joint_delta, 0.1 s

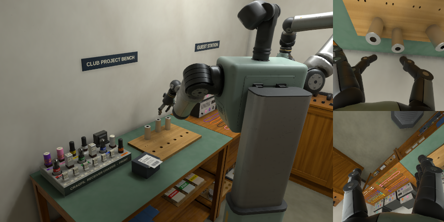R joints -9 137 24 121 -69 44 54, 416 -340 500, 0 0 -100, 0 100 0, 126, tips 0 -75 145, 23 74 147, 0 74 147, -23 74 147. L joints 43 2 -19 58 46 -82 -80, 744 271 171, 31 27 -91, -66 75 -1, 52, tips 0 36 145, 23 -101 131, 0 -34 147, -23 -102 130. Torso joints 870. Base. Camera -843 501 845, 91 -14 -38, -14 -99 4

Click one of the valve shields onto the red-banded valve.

R501500500501500500500500 L535453519406463561542501t500500500i500498498m500500500r500500500 B500500500
